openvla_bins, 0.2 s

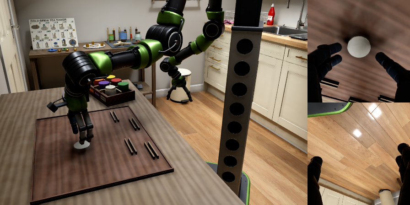R 162 -27 1718, 8 85 52, -93 -12 34, 126, tips 0 -75 146, 12 74 147, -12 74 147. L -233 100 862, 3 93 36, -61 -27 74, 59, tips 0 39 146, 12 -37 147, -12 -37 147. Base. Camera 1308, 0 -92 -39

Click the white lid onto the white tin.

128 128 128 128 128 128 255 128 128 128 128 128 128 128 128 128 128 133 130 128 128 128 120 128 128 128 128 128 128 128 128 128 128 128 128
